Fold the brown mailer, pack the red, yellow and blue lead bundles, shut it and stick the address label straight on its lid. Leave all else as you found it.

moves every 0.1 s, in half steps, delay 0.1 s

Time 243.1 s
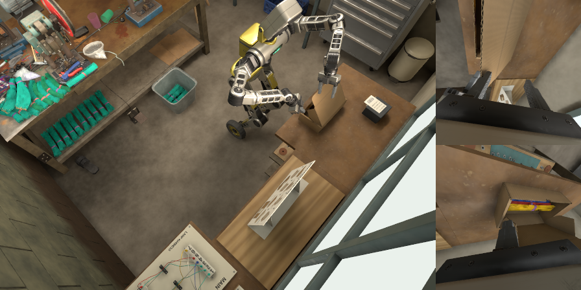C565 R605891480561579501518485597000e503829469 L632862489500588452572467439070e651821584

R500518502505436482500e478586487
R503518505504436474500e489582490
R507520507505438466500e499582492
R509522509504438462500
R511524510503440454500
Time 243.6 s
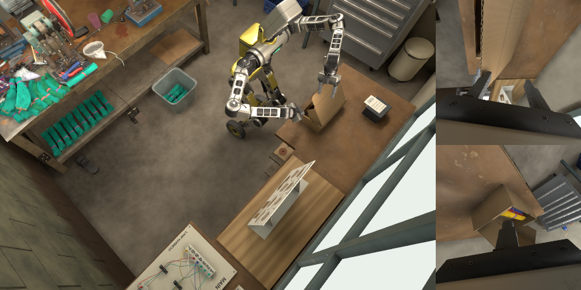C565 R605896481565565540460484590000e498851466 L632862489500588452571467439070e651820584

R515522510504442446500
R516522513504458456500
R521518521
R521514523499496494500
R514514516
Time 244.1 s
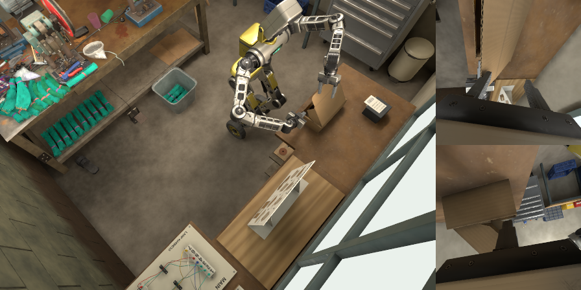C565 R610902485563542565429500570000e505865465 L632862489500588452572467439070e651820584

R505514507500500500500 L495506503
R502512500 L491514509
R502510500 L482524515
R500510500 L476534523
R500512500 L474540524
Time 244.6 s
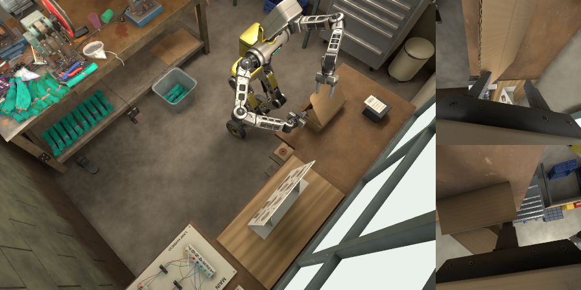C565 R611904486564542565428500570000e507867465 L629866491500588452571466439070e652821585

L478544523
L484546516e503502507
L491552509
L498556502502500498500
L507556495
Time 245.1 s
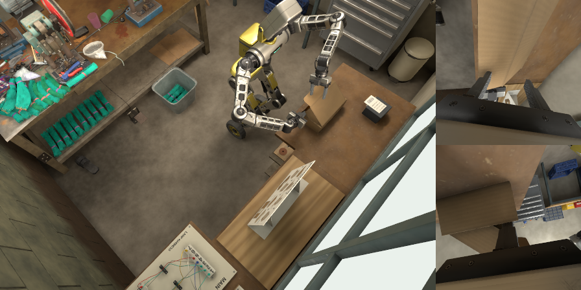C565 R611904486564542565429501570000e507867465 L624877496500588452572467439070e653822588

L514550486
L521544481
L521534479
L519524481
L507506493
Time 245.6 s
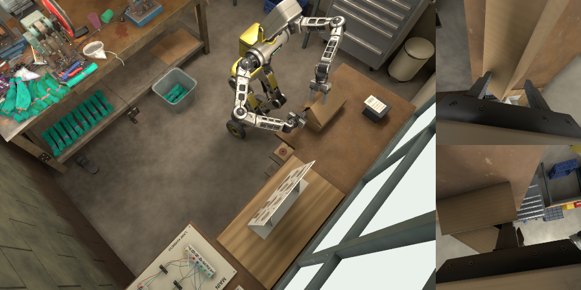C565 R611904486564542565429501570000e507867465 L627887493500588453572467438070e654827585

L493486509
R498506500 L485472516
R498502500 L488468512
R491496491 L495474505
R479490479 L500484502
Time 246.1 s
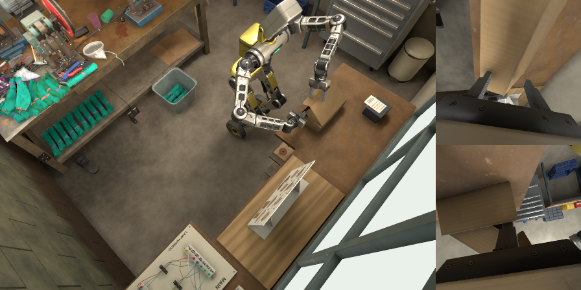C565 R611904486564542565428500570000e507867465 L624882495501588453572466439070e654825586

R482490461483500518500 L502492498
R496496447459498542500 L502494498
R526504445443498556500e583420486
R554512449436500561500e626414496
R552516465451502545500
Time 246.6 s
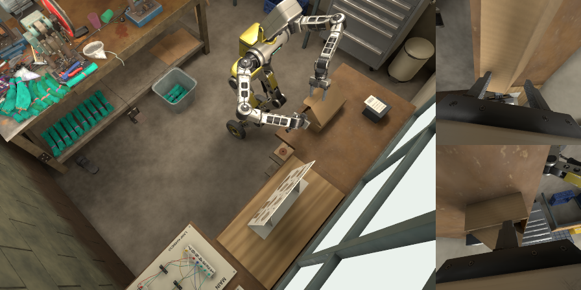C565 R612904475545576548428499569000e513857463 L625879495501588453571466439070e654823587

R530522486474502522500
R508522499 L500504498
R502516502 L501514496
R502514502 L505528493
L510536489500500500496
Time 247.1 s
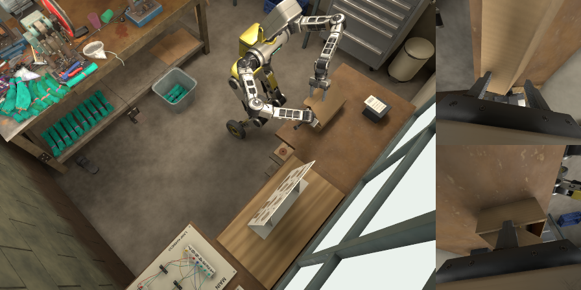C565 R617907472533588533429500570000e529849464 L625881495501588452571466439070e654824586

L515538484
L517534482500500500489
L517528482
L514524486
L507524491496498497500
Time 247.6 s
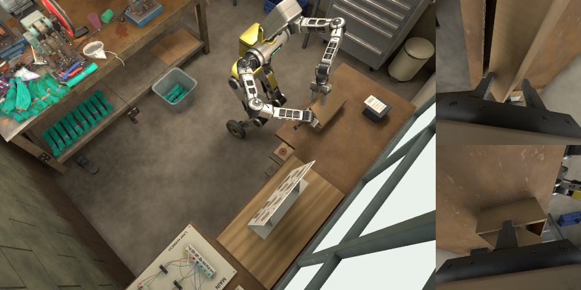C565 R617907472533588533429501570000e529850464 L628888492500588453571467438060e655829584

L503524496493498493500e498494500
L500526500490498488500
L499530504486496486497
L497534506486496486500
L497532504486496486500
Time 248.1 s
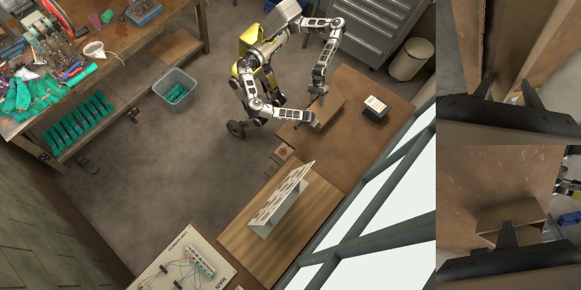C565 R617907472533588533429501570000e529850464 L627895493508584446570457443057e654828584

L497532504488496488500
L497530506489496490500
L489518508500500500500
L478504513516502515517e494486499
R494502497 L472500514525506524500
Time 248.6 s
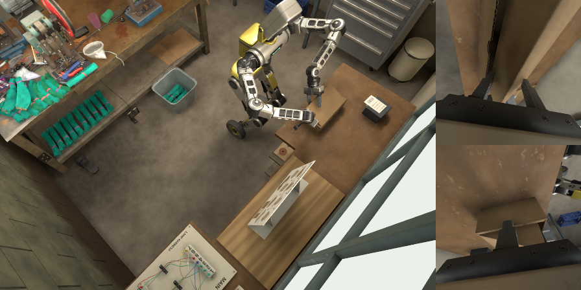C565 R617907472533588533429500570000e529849464 L625900495514580441567449447061e654829583

R488482488 L480508509526506526505
R484464484499500496500 L486520510526506526500
R487456482496502489500 L488526512525506524500
R487462482494504485500 L488532512517506519500
R489462482494504485500 L491534509512504514500
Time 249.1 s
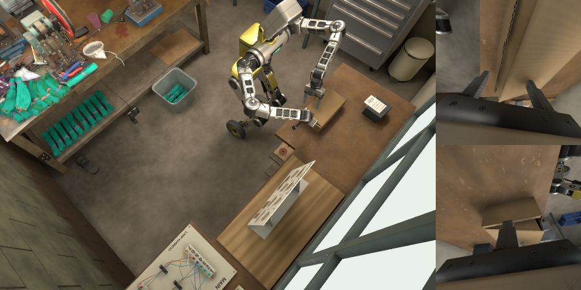C565 R614900468537587531430505571000e524847464 L621903498493591460572477435080e655831582

R487462480494502485500 L495530505
R487464480494502485500 L497522504
R490474486498502490500 L498516502
R497486495499502496500
hold
